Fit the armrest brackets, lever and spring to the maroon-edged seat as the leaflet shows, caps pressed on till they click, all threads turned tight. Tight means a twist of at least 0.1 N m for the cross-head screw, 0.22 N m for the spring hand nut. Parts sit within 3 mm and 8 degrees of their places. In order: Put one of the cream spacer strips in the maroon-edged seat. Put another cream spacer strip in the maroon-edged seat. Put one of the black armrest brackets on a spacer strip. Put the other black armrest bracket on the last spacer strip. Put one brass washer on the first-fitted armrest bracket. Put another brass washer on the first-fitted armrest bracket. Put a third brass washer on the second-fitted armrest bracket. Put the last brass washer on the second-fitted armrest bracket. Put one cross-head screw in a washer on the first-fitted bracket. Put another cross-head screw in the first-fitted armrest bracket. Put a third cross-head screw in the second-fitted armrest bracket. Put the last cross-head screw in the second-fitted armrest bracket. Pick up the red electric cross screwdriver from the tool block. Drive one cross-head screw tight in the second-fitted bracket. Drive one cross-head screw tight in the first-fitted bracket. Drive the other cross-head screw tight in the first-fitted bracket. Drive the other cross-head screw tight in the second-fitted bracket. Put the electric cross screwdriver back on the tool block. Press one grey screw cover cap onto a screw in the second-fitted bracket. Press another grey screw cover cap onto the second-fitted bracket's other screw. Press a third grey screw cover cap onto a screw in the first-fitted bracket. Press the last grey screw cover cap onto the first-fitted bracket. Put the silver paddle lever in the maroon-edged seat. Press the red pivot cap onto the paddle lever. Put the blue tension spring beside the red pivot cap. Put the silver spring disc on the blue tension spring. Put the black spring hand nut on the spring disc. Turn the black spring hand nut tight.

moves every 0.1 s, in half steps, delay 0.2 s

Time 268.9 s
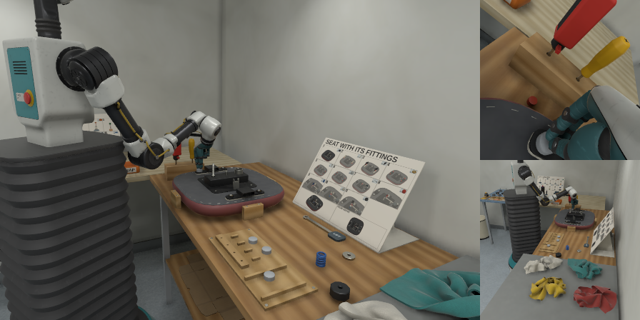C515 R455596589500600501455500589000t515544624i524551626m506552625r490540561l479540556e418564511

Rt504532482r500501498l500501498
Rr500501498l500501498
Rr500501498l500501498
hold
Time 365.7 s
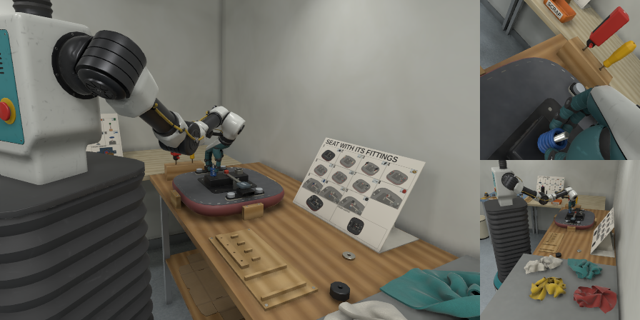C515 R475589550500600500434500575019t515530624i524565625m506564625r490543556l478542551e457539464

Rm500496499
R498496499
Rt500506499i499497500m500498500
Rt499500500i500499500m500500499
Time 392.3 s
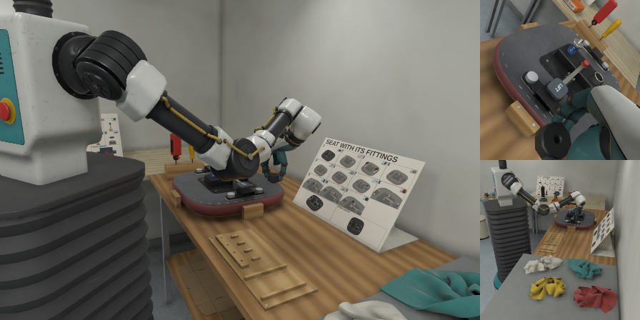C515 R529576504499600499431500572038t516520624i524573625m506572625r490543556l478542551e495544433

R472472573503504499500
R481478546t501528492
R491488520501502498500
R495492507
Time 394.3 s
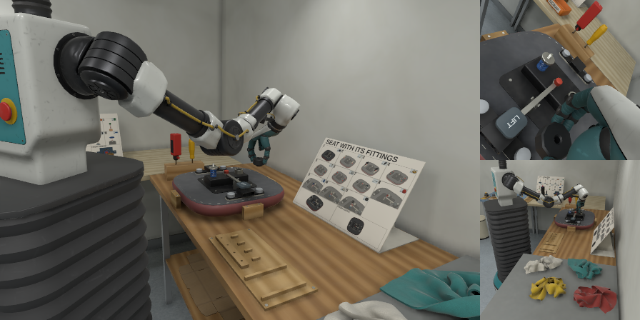C515 R513571531500600500428500569038t515520624i524573625m506572625r490543556l478542551e480536459

B499520549
B499514535
B499506517
hold
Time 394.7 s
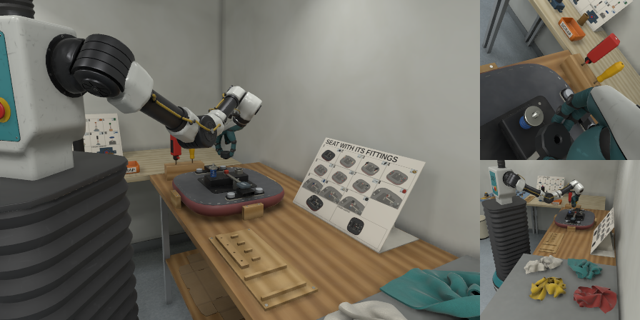C515 R482570552501600500418501557038t515520624i524573625m506572625r490543556l478542551e465536473

hold
hold
hold
R491494501
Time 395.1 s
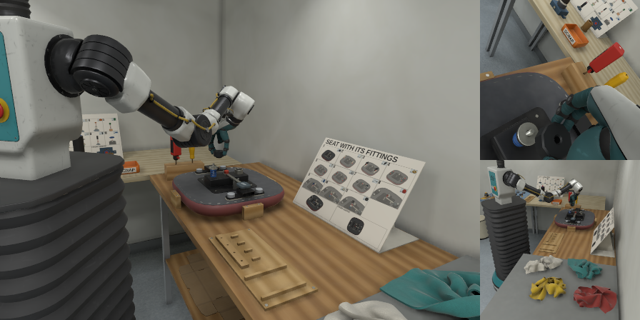C515 R481571552500600500417500556038t515520624i524573625m506572625r490543556l478542551e464536474

R494494498500500500500
R499496497
hold
hold
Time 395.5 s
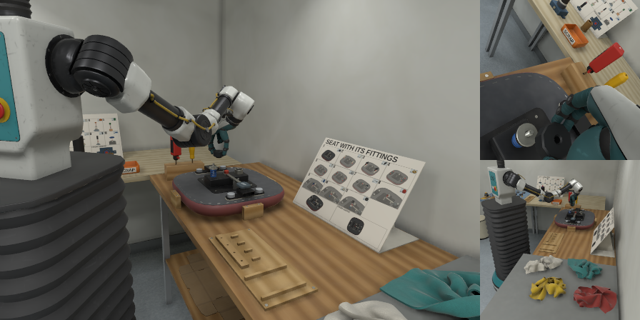C515 R480570553500600500417500556038t515520624i524573625m506572625r490543556l478542551e464536474

hold
R484504492
R471512485
R468520482
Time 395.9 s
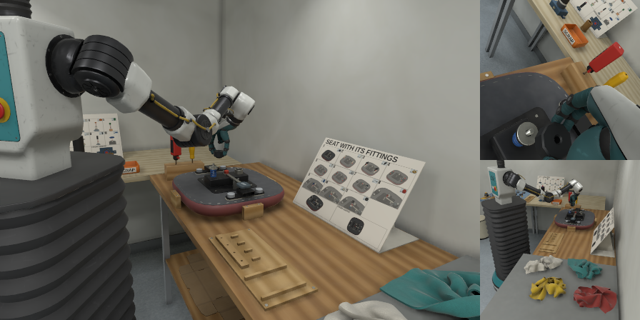C515 R480571553500600500417500556038t515520624i524573625m506572625r490543556l478542551e464537473

R473520486
R482516491
R490510498
R497502503
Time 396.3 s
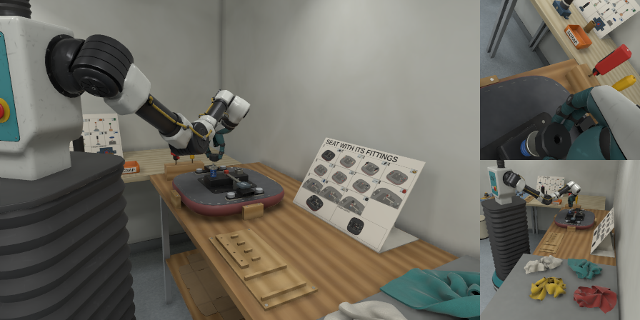C515 R475575550500600500417500556038t515520624i524573625m506572625r490543556l478542551e461543470

R497502501
R498504499
R497506497t503528492
R497508497
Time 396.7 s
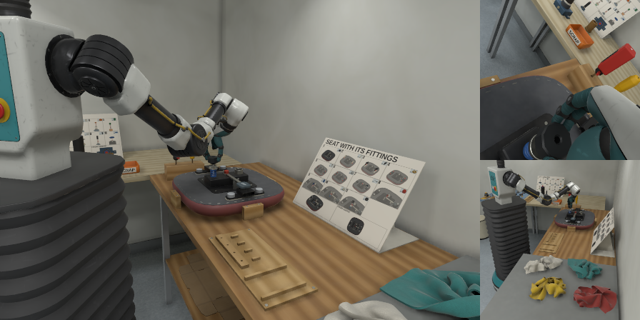C515 R474577550500600500417500556038t515520624i524573625m506572625r490543556l478542551e461543470

R499506497
hold
R496498499
R496498499
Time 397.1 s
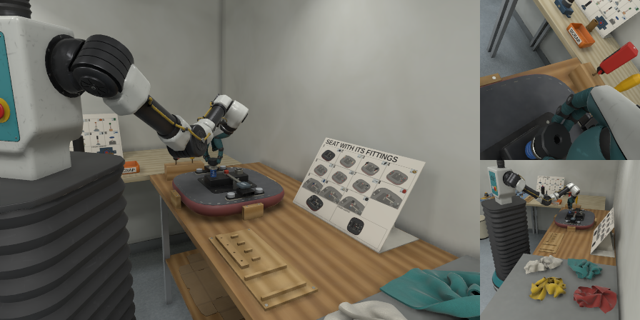C515 R474579550500600500417500556038t515520624i524573625m506572625r490543556l478542551e461543470

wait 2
R496498499500522500500
R496498499500546500500
R497498497500568500500
R496498499500584500500
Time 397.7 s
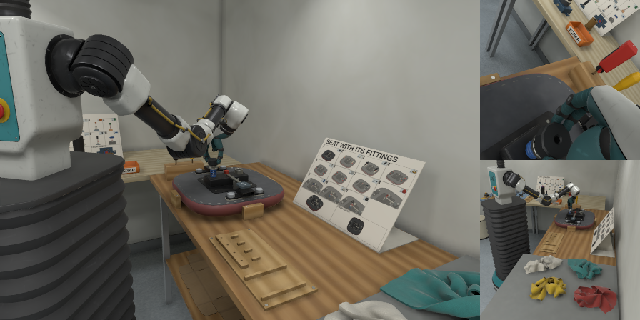C515 R474579550500600500423500564038t515520624i524573625m506572625r490543556l478542551e460547467

R496498499500592500500
R496498499501592498500
R496498499501580498500
R496498499500562500500
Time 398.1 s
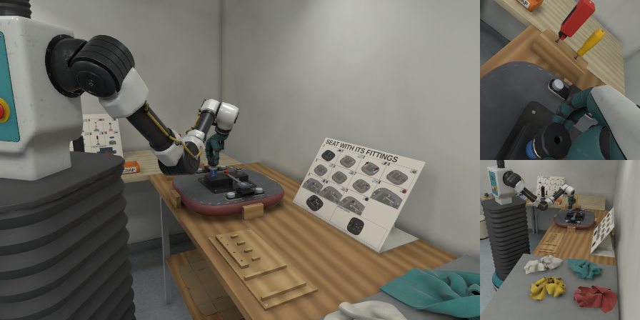C515 R474579550500600500470500595038t514520624i524573625m506572625r490543556l478542551e452557459

R496498501500536500500
hold
hold
hold
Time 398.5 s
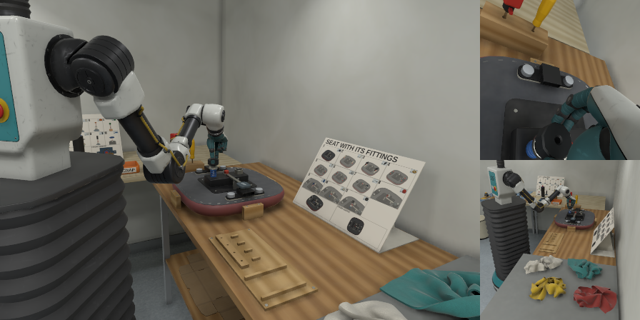C515 R474579550500600500506500600038t514520624i524572625m506572625r490543556l478542551e446560459

Rt503515497i499493499m500493498
Rt499500500i500499500m500499500
Rt500498500i500502500m500502500
Rt500497500i500504500m500504500
Rt501493500i500509500m500509500r500499502l500499501
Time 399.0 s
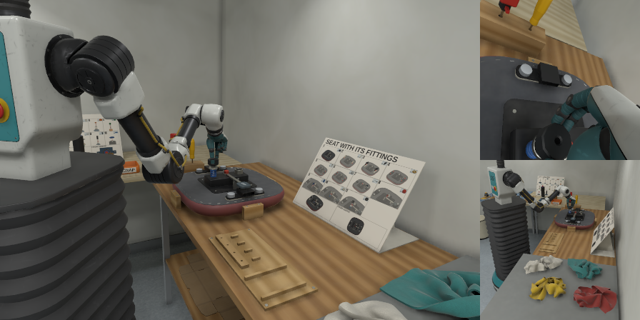C515 R474579550500600500506500600041t513517624i524573625m506573625r490543556l478542551e446560459

R499496497t502493500i500507500r500496504l501497503
Rt501497500m500504500r500499505l500498504
Rt501500500r500499503l501498504
R498498506r500500502l501500505
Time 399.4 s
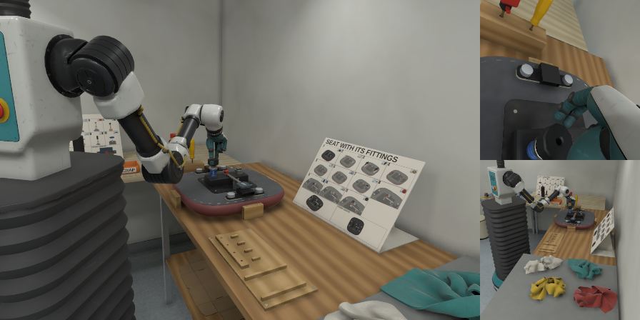C515 R474579550500600500506500600056t515511624i524581625m506582625r490540560l478540553e446560459

R497500520t500501500r500500502
R487502529r500500502
R474500531r500500502l500500502
R466498535t501507500r500500502
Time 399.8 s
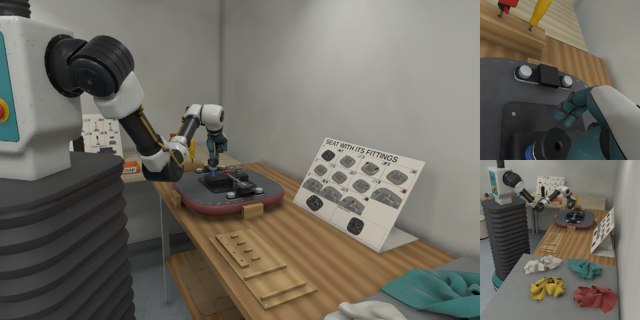C515 R474580553500600499506501600060t514506624i524581625m506581625r490541563l479539558e445558461

R473496539t502512501r500500502
R491496542t500515500r500500502
R514498539t498515500
R530498528t496511499
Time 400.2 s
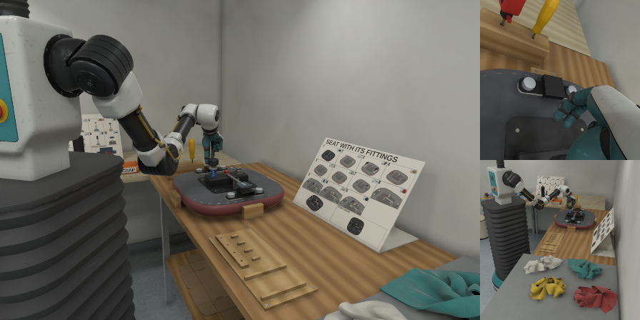C515 R469580560500600499507501600058t519509625i524581625m506581625r490541565l479539560e441555467

R542496513t495506499
R543496494t494501500
R537496479t494496500
R527498467t495493501
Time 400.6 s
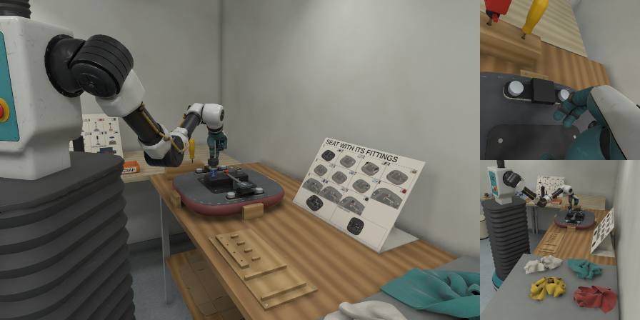C515 R476580565500600500507500600044t517523623i524581625m506581625r490541566l479539560e446550470

R510500459t497489501
R492500457500500500500t499487501
R471500462t503486501
R458500474t507488501
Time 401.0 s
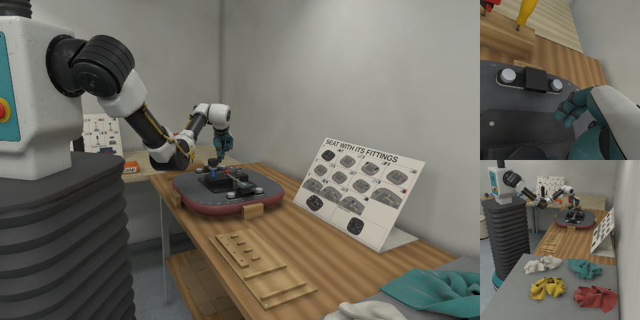C515 R480579558500600500507500600047t507519624i524581625m506581625r490541566l479539560e449554465

R448498492t511493501
R449498511t513500501
R460496528t513506501
R478496537t508511500
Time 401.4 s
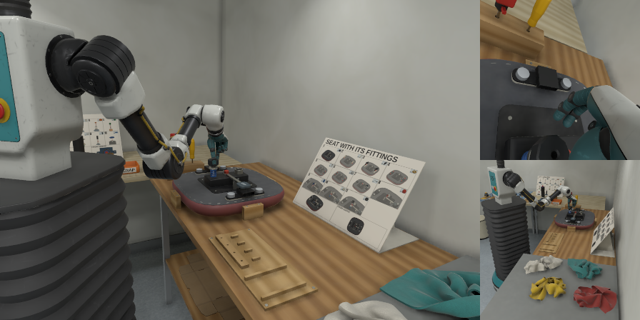C515 R472580555500600500506500600067t512500624i524581625m506581625r490541566l479539560e443557463

R498496540t503513500
R518498532t500510500
R532496522t497507500
R538496505t495504500
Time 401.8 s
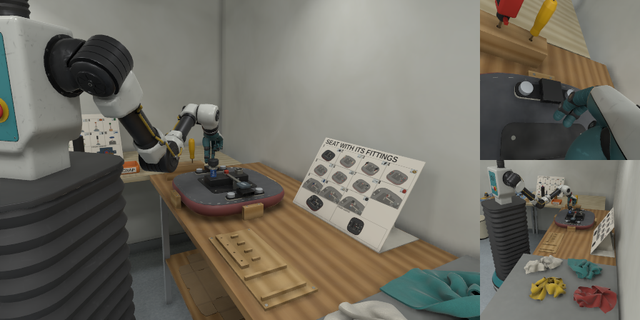C515 R470580564500600500507500600054t522513624i524581625m506581625r490541566l479539560e442553469

R540496489t493500500
R535498474t492496500
R524500462t492492501
R504502455t494488501
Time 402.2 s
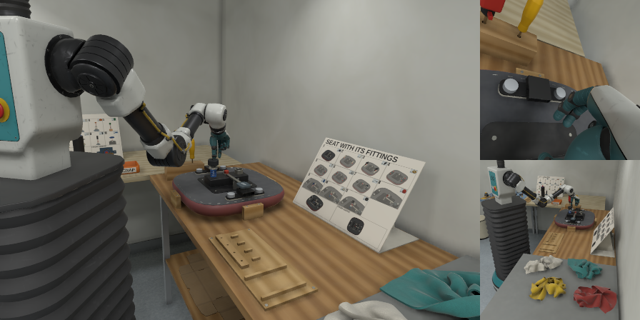C515 R478579564500600500507500600044t518523623i524581625m506581625r490541566l479539560e448551469

R482502455t498486501
R465502466t502486501
R452500480t507489501
R448498498t510495501
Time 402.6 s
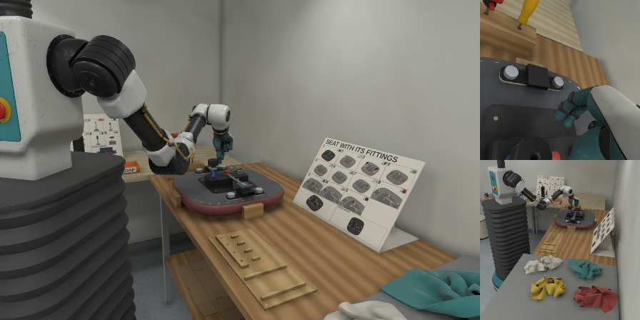C515 R478579556500600500507500600056t505511624i524581625m506581625r490541566l479539560e448556463

R452498517t512502501
R466498530t511509501
R484496539t507513500
R504496537t502514500
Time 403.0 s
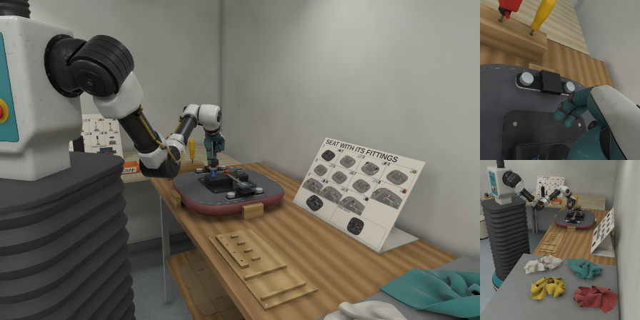C515 R470580558500600500506500600066t518500624i524581625m506581625r490541566l479539560e442556465

R523496532t499512500
R534496517t496508500
R540496500t494504500
R538498484t492500500
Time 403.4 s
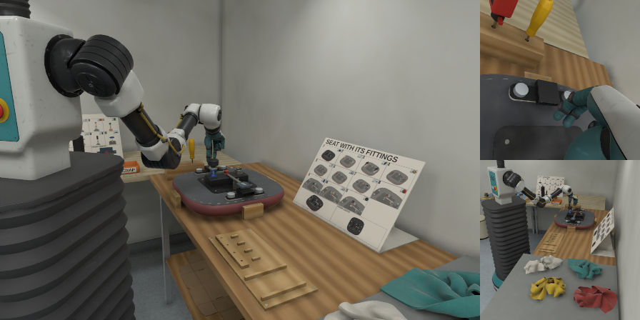C515 R473580565500600500507500600050t523517624i524581625m506581625r490541566l479539560e444551470

R530500468t492496500
R515500459t494492500
R497500454t496489501
R476502460t500487501
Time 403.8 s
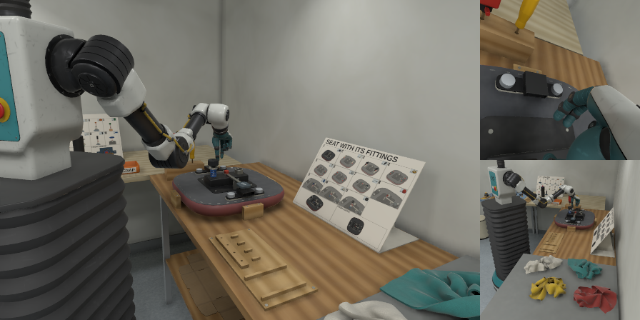C515 R480579561500600500507500600043t512523623i524581625m506581625r490541566l479539560e449553467

R460502471t504487501
R457500483t508490501
R469498493t512496501
Rt513503501
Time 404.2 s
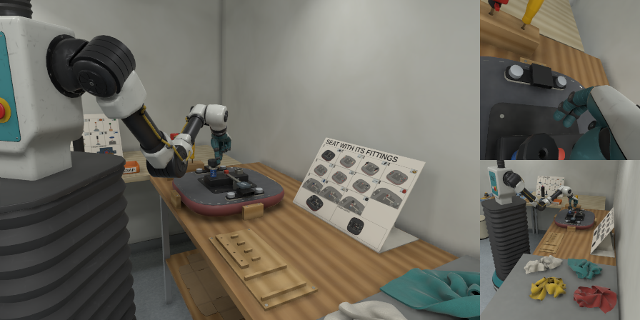C515 R476580555500600500506500600062t505505623i524581625m506581625r490541566l479539560e446557462

Rt511507501
Rt509510501
Rt506512501
Rt504514500
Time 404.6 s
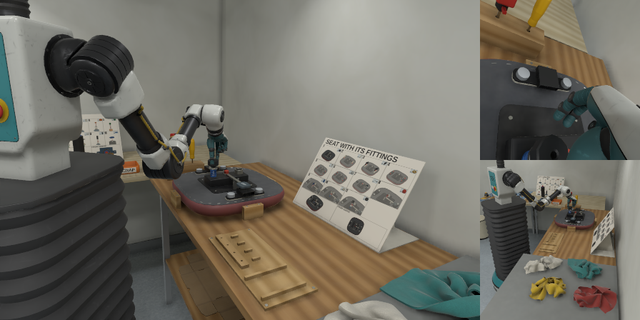C515 R474580555500600500506500600065t517501624i524581625m506581625r490541566l479539560e445557462

Rt502516500
Rt500518500
Rt499519499
Rt498520499
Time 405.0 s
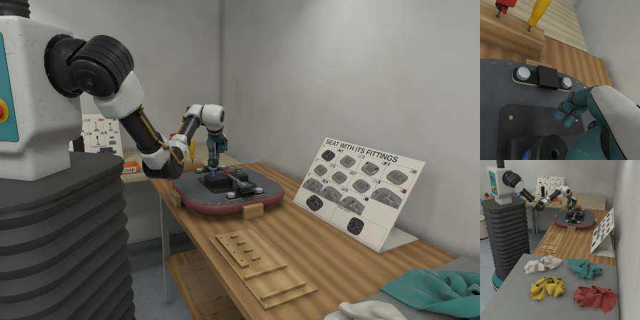C515 R474580554500600499507501600063t520504624i524581625m506581625r490541566l479539560e445557462

R492496505t498522499
R476496515t497522499
R461496526t497524498
R459496536t498525498
R476496538t496524497
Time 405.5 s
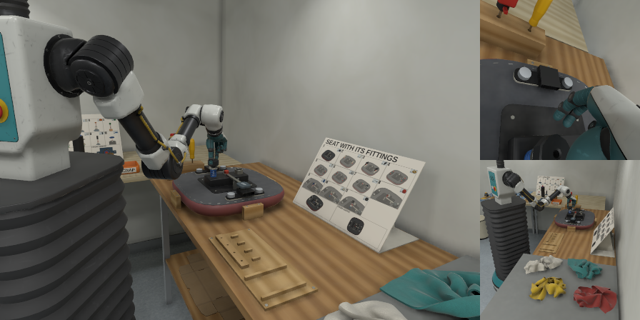C515 R472580555500600499507501600062t517505624i524581625m506581625r490541566l479539560e442557463

R499498533
R514498526t499493501
R533496516t500484502
R542494507t500484502
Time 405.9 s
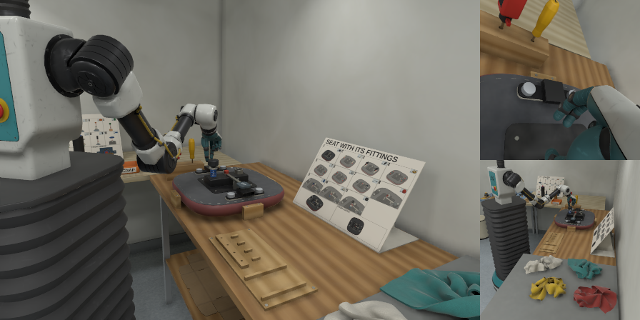C515 R469580563500600499507501600037t515530622i524581625m506581625r490541566l479539560e441553468

R546494495
R544498484t497491501
R535500472t497489501
R519500464t498488501
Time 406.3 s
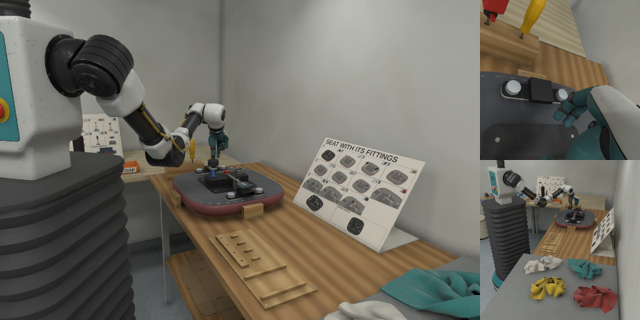C515 R477579564500600500507500600047t517520624i524581625m506581625r490541566l479539560e448550469

R499500461t499489500
R479500465t501491500
R459498477
R452498487t504498500
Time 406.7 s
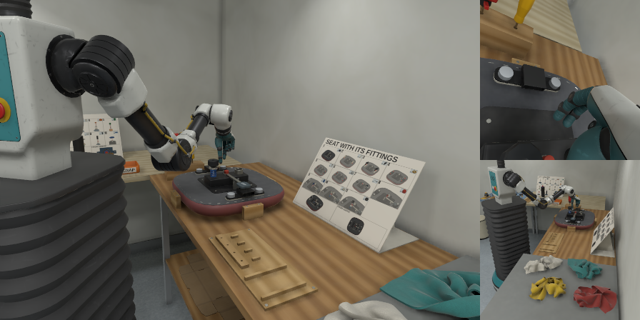C515 R481580558500600500507500600058t512509625i524581625m506581625r490541566l479539560e450555464

R463496495t507502500
R481496500t509508501
Rt509511501
Rt508514500
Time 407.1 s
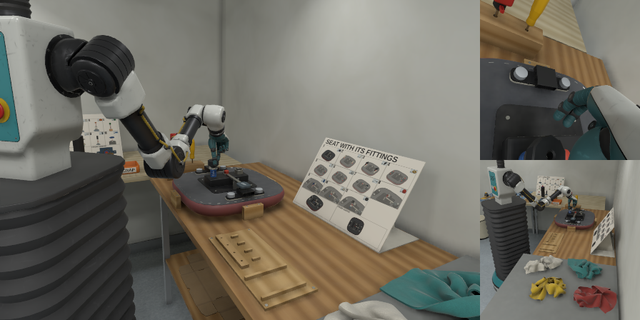C515 R475580555500600500506500600066t511500624i524581625m506581625r490541566l479539560e445557462

Rt507516500
Rt505518500
R488494509t503520499
R471494515t502521499
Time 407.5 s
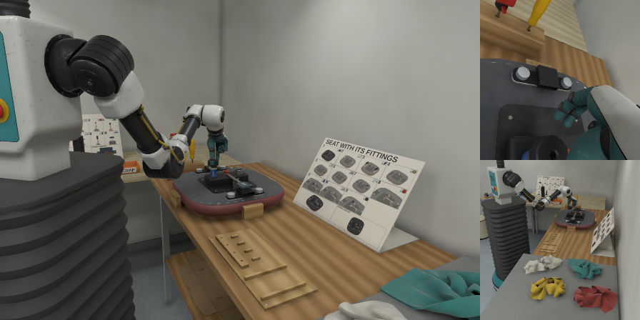C515 R475580555500600499506501600065t517502624i524581625m506581625r490541566l479539560e445557462

R458494523t502523499
R463494533t500524499
R479496535t497517498
R499498532t496502500
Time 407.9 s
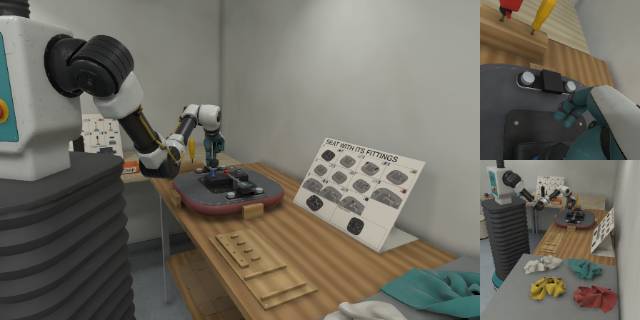C515 R469580557500600500507500600050t521516624i524581625m506581625r490541566l479539560e440556465

R516496525t497490501
R534494517t497487502
R544494507
R549496494t498494500
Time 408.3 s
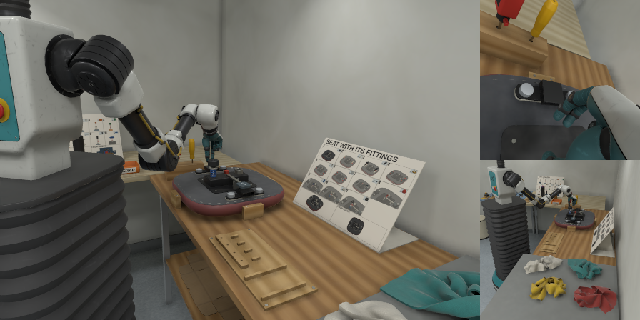C515 R470580564500600500507500600047t516520624i524581625m506581625r490541566l479539560e443552469

R547498481t496492500
R536500471t495490500
R517500464t496489500
R495500462t498490500
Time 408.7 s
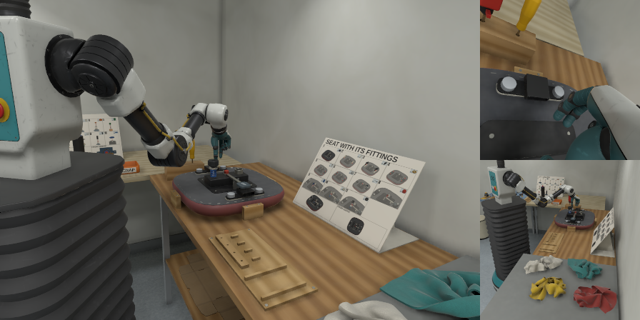C515 R480579563500600500507500600048t516518624i524581625m506581625r490541566l479539560e449551468

R475498468t500493500
R459496479t502496500
R448496490t505499501
R442496502t508502501
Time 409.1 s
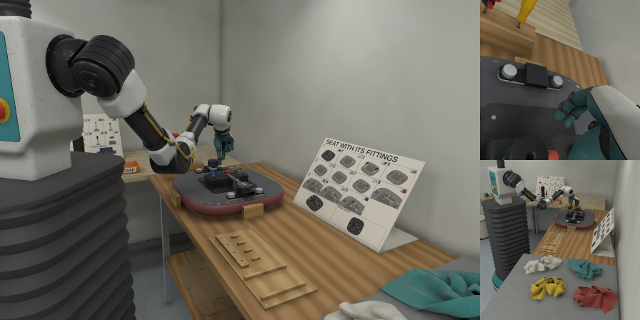C515 R479580556500600500507500600060t509507624i524581625m506581625r490541566l479539560e448556463

R443496516t511508501
R454496528t513513501
R471494539t511517501
R498496535t503513500
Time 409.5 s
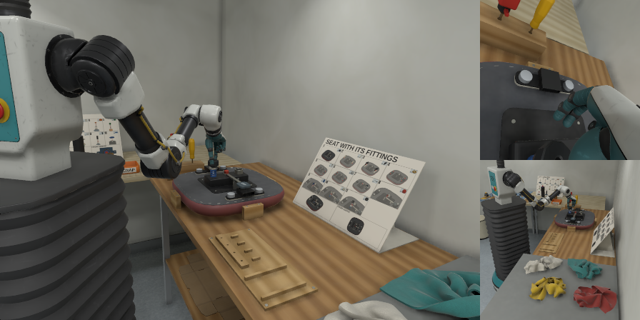C515 R470580557500600500506500600066t514500624i524581625m506581625r490541566l479539560e441556465

R518498526t498503500
R537496515t496499500
R545494506t496497500
R549496494t496496500
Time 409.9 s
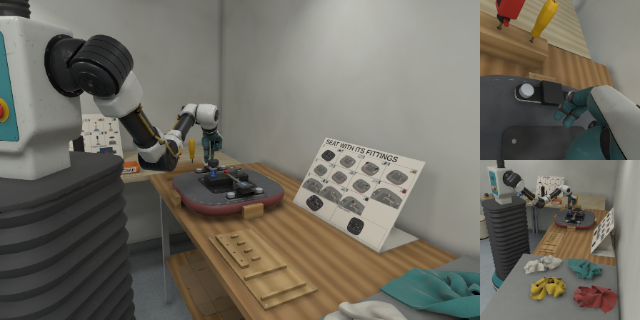C515 R470580564500600500506500600052t519515624i524581625m506581625r490541566l479539560e443552469

R547500483t493493500
R536502471t493491500
R524502462t494489500
R510498461t498491500
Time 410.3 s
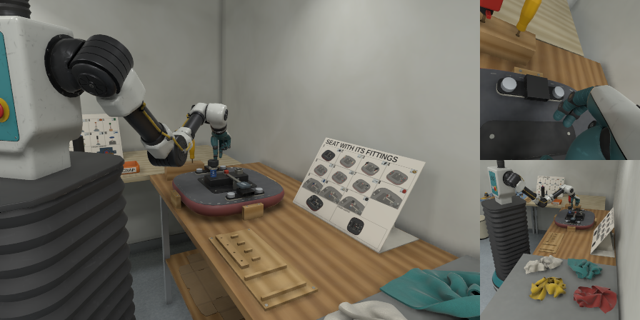C515 R480579563500600500507500600049t515518624i524581625m506581625r490541566l479539560e449551468

R502496460t502498500
R486496457t503502500
R471498458
R458496470
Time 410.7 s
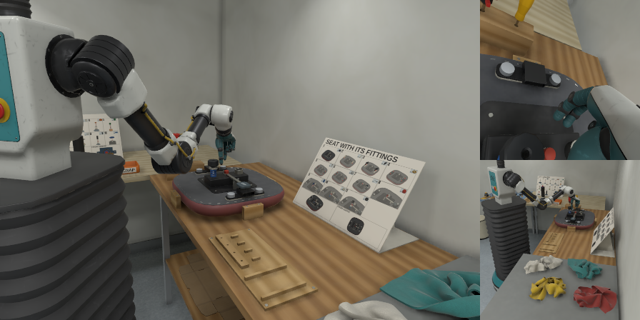C515 R482580555500600500507500600057t513509624i524581625m506581625r490541566l479539560e451556461

R455496484500496500500t501501500
R469496493500482500500
R488498498500462500500
R500496500500436500500
